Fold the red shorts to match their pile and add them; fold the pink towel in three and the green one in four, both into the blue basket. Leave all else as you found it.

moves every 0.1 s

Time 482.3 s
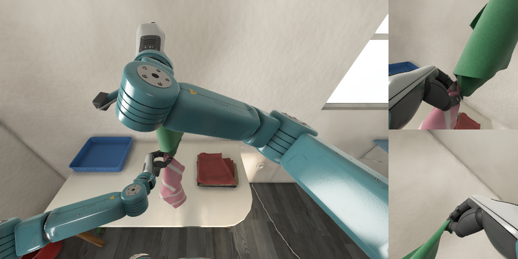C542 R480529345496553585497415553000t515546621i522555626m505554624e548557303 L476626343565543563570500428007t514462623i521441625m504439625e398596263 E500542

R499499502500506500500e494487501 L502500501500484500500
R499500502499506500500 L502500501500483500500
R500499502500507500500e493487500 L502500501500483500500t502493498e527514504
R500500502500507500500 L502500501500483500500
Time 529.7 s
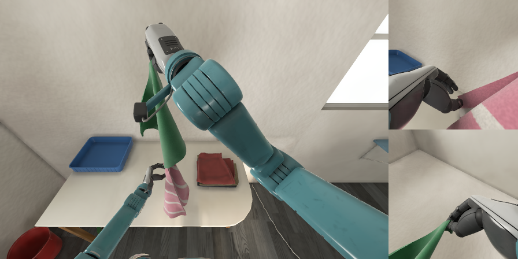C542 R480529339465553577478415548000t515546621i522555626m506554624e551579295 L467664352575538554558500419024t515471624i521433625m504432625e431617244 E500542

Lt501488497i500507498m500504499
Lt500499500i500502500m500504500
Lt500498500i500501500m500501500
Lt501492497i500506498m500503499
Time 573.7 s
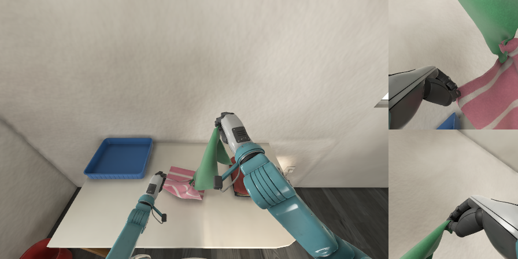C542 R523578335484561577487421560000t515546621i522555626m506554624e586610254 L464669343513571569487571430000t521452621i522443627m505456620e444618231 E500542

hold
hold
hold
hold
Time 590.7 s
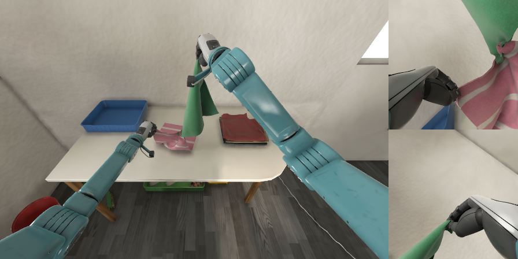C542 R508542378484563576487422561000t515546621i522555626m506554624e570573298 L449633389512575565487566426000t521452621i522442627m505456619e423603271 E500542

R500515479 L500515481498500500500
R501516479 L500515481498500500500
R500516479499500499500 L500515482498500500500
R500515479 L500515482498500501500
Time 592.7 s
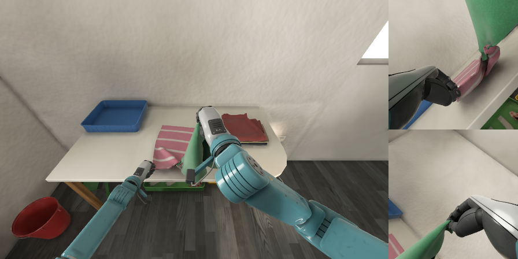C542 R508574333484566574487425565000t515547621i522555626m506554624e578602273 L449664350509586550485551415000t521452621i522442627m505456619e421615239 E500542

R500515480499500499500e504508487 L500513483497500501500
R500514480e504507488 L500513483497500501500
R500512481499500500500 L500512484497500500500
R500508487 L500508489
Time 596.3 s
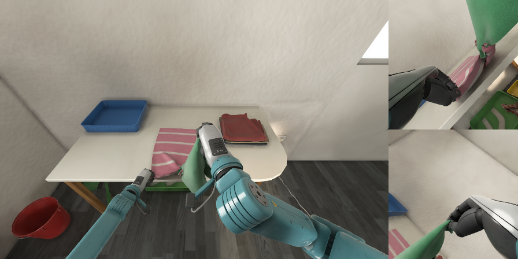C542 R508580325485567573487425565000t515547621i522555626m506554624e580606266 L449669342508588546484547413000t521452621i522442627m505456619e422616234 E500542

hold
hold
hold
R502506500 L499504499
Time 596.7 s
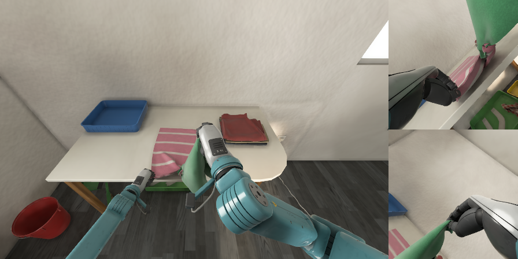C542 R508580325485567573487425565000t515547621i522555626m506554624e580606266 L449669342508588546484547413000t521452621i522442627m505456619e422616234 E500542

R504512501 L498507498499499500500
R505514502 L498508497
R504513501 L498508497499498500500
R503511502 L498507497499498501500
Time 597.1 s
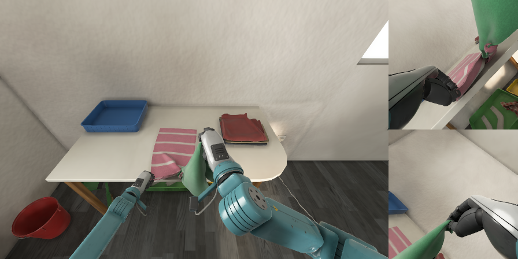C542 R510585325485567573487425565000t515547621i522555626m506554624e584607262 L448673341508589545486546412000t522452621i522442627m505456619e423616233 E500542

R502509502 L498506497498499501500
R502506503 L498505497498499500500
R501504503 L498503497499499500500t499473483
R500502503500499500500 L499501497t498481490i498523490m499497502
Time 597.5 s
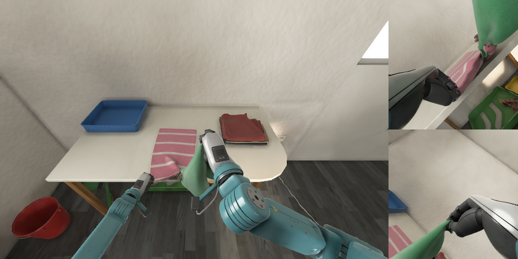C542 R510588326485567573486425565000t515547621i522555626m506554624e586607261 L447674340506590544487544411000t521452621i522442627m505456619e424616233 E500542

R500501503500497500500 L499500498t495497498i499511495m499492504
R499500503501496500500 L499500498t494515503i500497499m499482506
R498499504501496500500 L500500498t494512503i501502499m499487506
R497499505501497500500e506495505 L500499497t493518503i500498499m500484504
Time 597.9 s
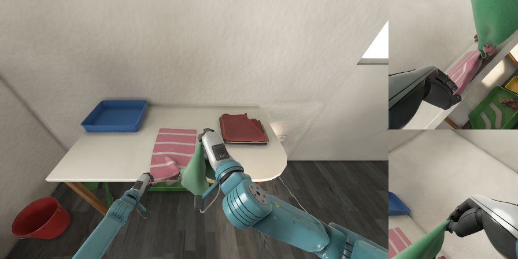C542 R510588328481566573483425564000t515547621i522555626m506554624e588606262 L447674339506590544487544411006t516463624i521442626m504442625e424616232 E500542

R497499505501497501500e506495505 L500499497t498508501i500499499m500495501
R497499505501496501500 L499500497t500508501i500493500m500493500
R496498505501496501500 L499500496t501509500i500489500m500491499
R495498506501495500500 L498498492t501511499i500487500m500489499
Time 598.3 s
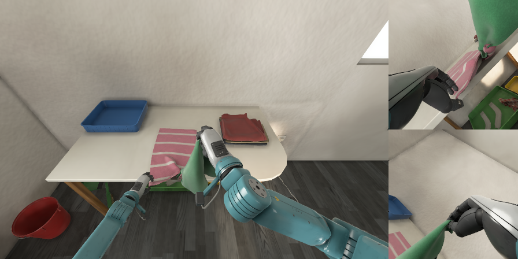C542 R508587330476564573481423561000t515547621i522555626m506554624e590604263 L447674337506590544487544411028t515475625i521432625m504431625e424616230 E500542

R494499507501494500500 L496496489t500508500m500492500
R493499507502494501500 L495494486
R491498507502494501500 L494492484
R490498508501493501500 L493491486
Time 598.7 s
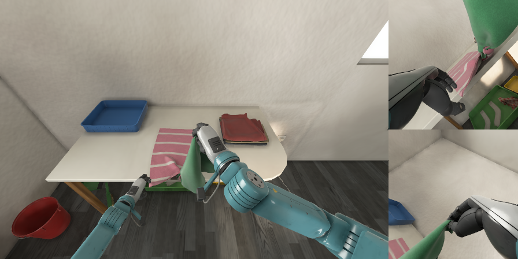C542 R504587333470562572476422558000t515547621i522555626m506554624e591602266 L445671331506590544487544411040t515481625i521426625m504426625e421615224 E500542

R489498509501493501500 L492490490500501499500
R489499510501493500500 L491488496499506496500
R488499509501493500500 L490487500497512493500
R486499510501494500500 L488486503496515492500
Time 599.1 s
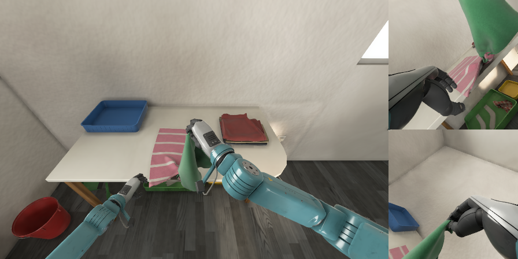C542 R499586337462561570471421554000t515547621i522555626m506554624e591600269 L441666330517590540480543412040t515481625i521426625m504426625e407610225 E500542

R485500511501494501500 L487485503496515492500
R485499511501493501500 L487484504496515491500
R485499510500493501500 L486483504496515491500
R485499510500494500500e495491513 L483483505496514492500
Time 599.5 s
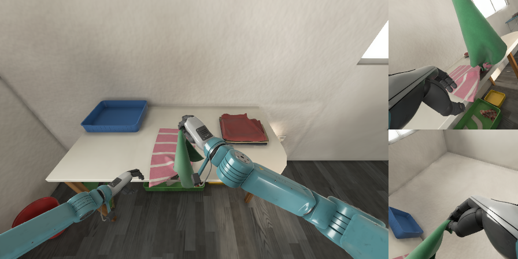C542 R492586342455560566467420550000t515547621i522555626m506554624e589598273 L437659331535589530466542416040t515481625i521426625m504426625e385591242 E500542

R486499510501494500500e495492513 L482484505496514492500e478452542
R486499510501494500500e495493511 L482484505496514492500
R486500510500493501500e494493510 L485484504495515492500
R487499509501493501500e495492510 L487484506496515492500
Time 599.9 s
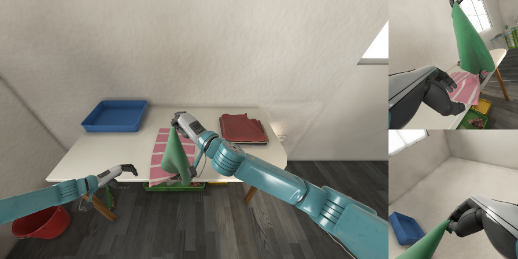C542 R486586346449559563463420546000t515547621i521555626m506554624e586595278 L431652333550585516454542422040t515481625i521426625m504426625e379575257 E500542

R488500509501493501500 L489486506495514492500
R489500508500494500500 L491488505493506491500
R490500508500495500500 L492489505491496491500
R490500507500495500500 L493490505490489492500
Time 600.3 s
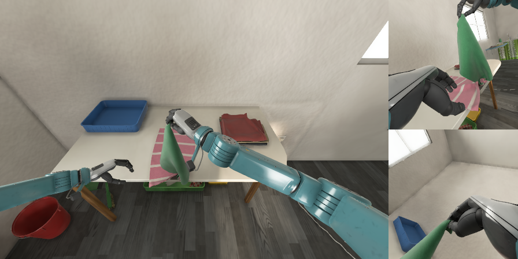C542 R481586349444559559460419543000t515547621i521555626m506554624e584591282 L428647334561579506457539419040t515481625i521426625m504426625e380572263 E500542

R490500507501496501500 L492491505490487492500
R491501507501496501500 L493491506490488492500
R492502507500495500500 L493491506490488492500
R492501507500495500500 L494491506490487492500
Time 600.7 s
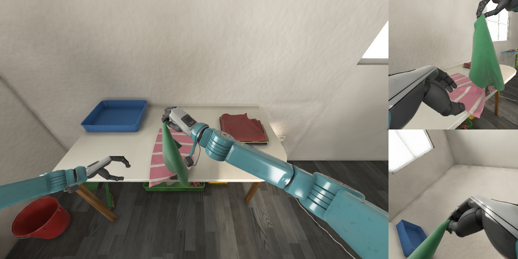C542 R477586352440558555457419539000t515547621i521555626m506554624e581590285 L425643337569573506477530408040t515481625i521426625m504426625e378569261 E500542

R492501506500496500500 L493492506489487492500
R492502505500496500500 L494492507489488492500
R492502506500495500500 L494493508490488492500
R493502506500495500500 L495494507490487492500
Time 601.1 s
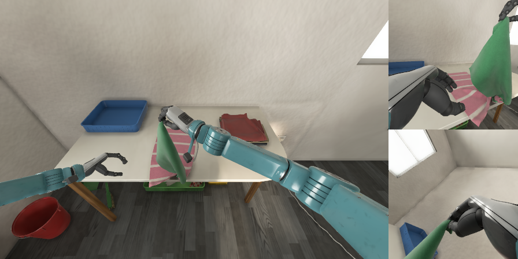C542 R474587355437558551455419537000t515547621i521555626m506554624e579587288 L423639340575565509497516401040t515481625i521426625m504426625e377567260 E500542

R493502506500495500500 L496494507490487492500
R494503505501496500500 L497494508490488492500
R495503505501496501500 L497495508490488492500
R497502503500497501500 L498497505493492495500
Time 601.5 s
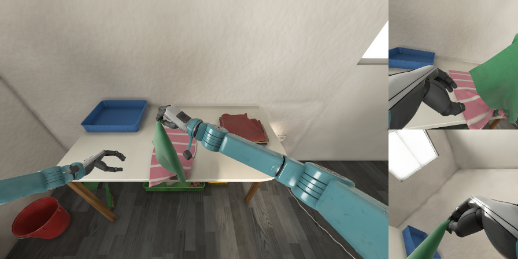C542 R471588357433557548454418533000t515547621i521555626m506554624e577585290 L421637343581558513516501401040t515481625i521426625m504426625e376565260 E500542

L499499502
L499500500500499500500
hold
L500500500500500500500
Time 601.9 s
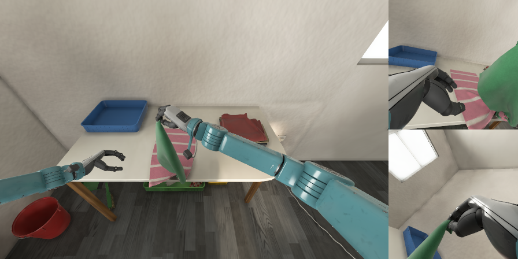C542 R471588357433557547454418533000t515547621i521555626m506554624e576585290 L421637343581557514517500401040t515481625i521426625m504426625e376565259 E500542

hold
hold
hold
hold
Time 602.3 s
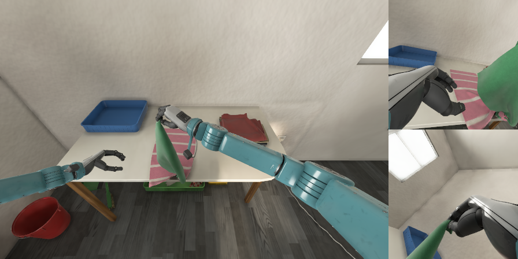C542 R471588357433557547454418533000t515547621i521555626m506554624e577585290 L421637343581557514517500401040t515481625i521426625m504426625e376565259 E500542

hold
hold
hold
hold
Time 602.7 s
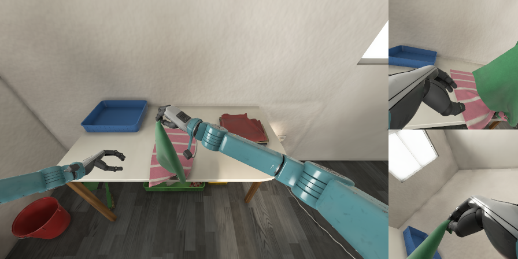C542 R471588357433557547454418533000t515547621i521555626m506554624e576585290 L421637343581557514517500401040t515481625i521426625m504426625e376565259 E500542

hold
hold
hold
hold
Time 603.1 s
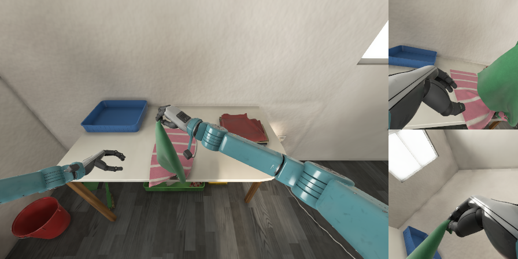C542 R471588357433557547454418533000t515547621i521555626m506554624e576585290 L421637343581557514517500401040t515481625i521426625m504426625e376565259 E500542

hold
hold
hold
hold
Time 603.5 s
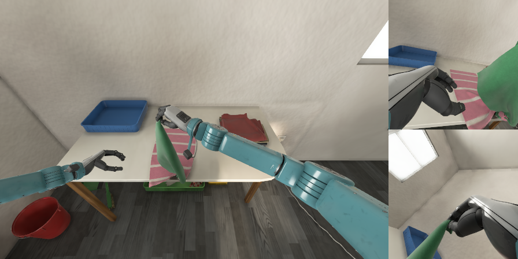C542 R471588357433557547454418533000t515547621i521555626m506554624e576585290 L421637343581557514517500401040t515481625i521426625m504426625e376565259 E500542

hold
hold
hold
hold
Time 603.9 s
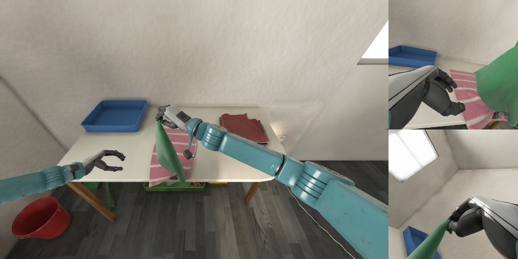C542 R471588357433557547454418533000t515547621i521555626m506554624e576585290 L421637343581557514517500401040t515481625i521426625m504426625e376565259 E500542

hold
hold
hold
hold
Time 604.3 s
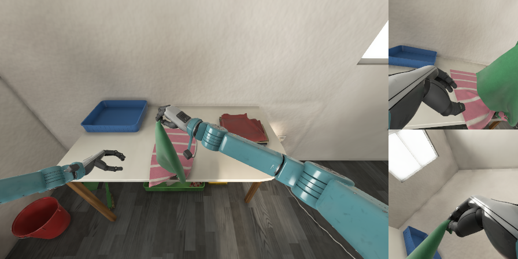C542 R471588357433557547454418533000t515547621i521555626m506554624e576585290 L421637343581557514517500401040t515481625i521426625m504426625e376565259 E500542

hold
hold
hold
hold
hold
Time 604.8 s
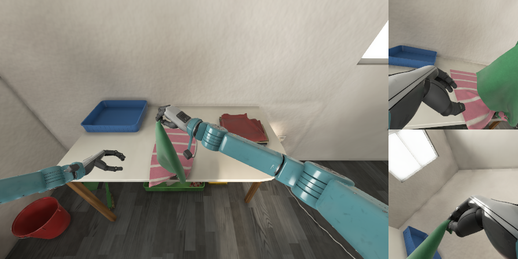C542 R471588357433557547454418533000t515547621i521555626m506554624e576585290 L421637343581557514517500401040t515481625i521426625m504426625e376565259 E500542

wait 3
R497500495500498500500 L497498498500500499500
R494500491500496500500 L494497497
R493500489500495499500 L492497496500501499500
R493500489500495500500 L492497496500501498500
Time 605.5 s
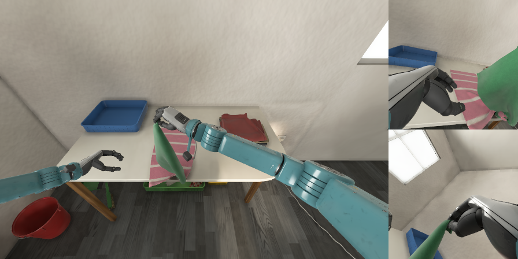C542 R469588354431557544452418531000t515547621i521555626m506554624e577584291 L419636342581556514516500401040t515481625i521426625m504426625e375564259 E500542

R493500489500495500500 L493497496
R493500488500495500500 L493496496500501498500
R493500488500495500500 L492496497
R493501488500495500500 L492496497501501499500
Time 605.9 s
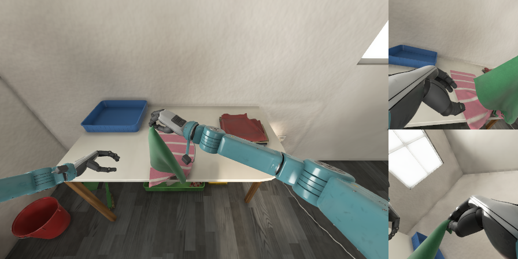C542 R466588349428557540450418528000t515547621i521555626m506554624e577583291 L416634341583554513515500401040t515481625i521426625m504426625e374563258 E500542

R492500489500496500500 L493497497501500499500
R493500489500496500500 L493497496500500498500
R493500489500495500500 L493496496500501498500
R493500489500495500500 L492496496
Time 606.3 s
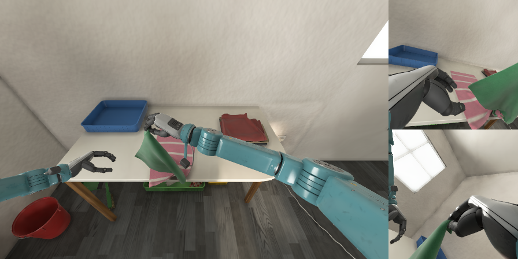C542 R463588344426557535448418525000t515547621i521555626m506554624e576583292 L413633339584552512515500401040t515481625i521426625m504426625e374562256 E500542

R493500489500495500500 L492497497500501499500
R493500489500495500500 L492497497500500498500
R493500489500495500500 L493496496500500498500
R493500489500496500500 L493497496
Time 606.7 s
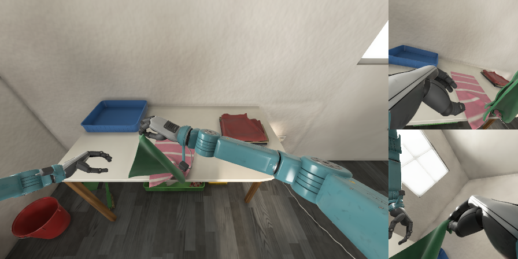C542 R460588339424557530447418521000t515547621i521555626m506554624e575581292 L410631338585551512514500401040t515481625i521426625m504426625e373561255 E500542

R496500493 L496498498501501499500
hold
L500500500500500500500
hold
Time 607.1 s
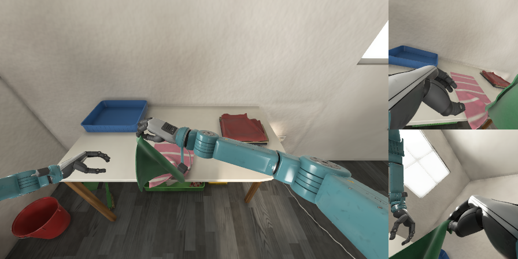C542 R459588337423557529446418520000t515547621i521555626m506554624e575581292 L409631337586550512514500401040t515481625i521426625m504426625e373561255 E500542

hold
hold
hold
hold
